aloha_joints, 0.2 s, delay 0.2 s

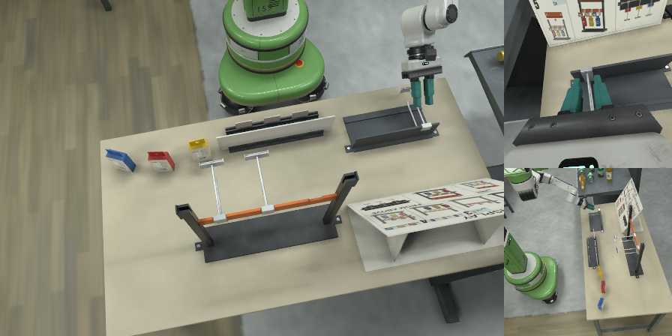R joints -96 77 126 98 -11 -11 115, 736 306 867, 80 -1 -60, -1 -100 0, 24. Torso joints 538. Base. Camera 1240 -251 1842, -38 3 -92, 19 98 -5
[-1.681, 1.349, 2.194, 1.717, -0.189, -0.187, 2.007, 0.26, 0.538, 0.000, 0.000, 0.000]

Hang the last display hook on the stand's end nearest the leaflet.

[-1.653, 1.316, 2.194, 1.659, -0.170, -0.172, 1.999, 0.26, 0.538, 0.000, 0.000, 0.000]
